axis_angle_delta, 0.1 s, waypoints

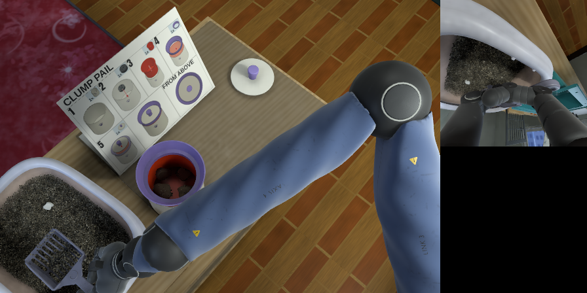R 711 135 180, 33 50 -81, -75 65 10, 0, tips 0 -1 164, 15 -27 118, -15 33 179. Base. Camera 444 -28 1173, 30 -26 -92, -65 -76 0

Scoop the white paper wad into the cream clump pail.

position: 1.0 -4.0 0.0; rotation: 0.26 -0.93 -0.24 0.6; thumb: 0.0 0.4 -0.2; index: 0.0 0.0 -0.1; middle: 0.0 -1.5 -0.4
base: 0.0 0.1 -0.1
